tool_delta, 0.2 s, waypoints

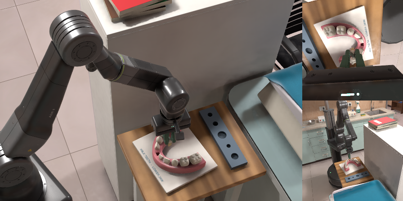R 80 1341 873, 1 100 0, -95 0 -32, 14. Base. Camera 1462, 1 79 61, 100 -2 0

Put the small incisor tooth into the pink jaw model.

R496529504499500500486 B500500500
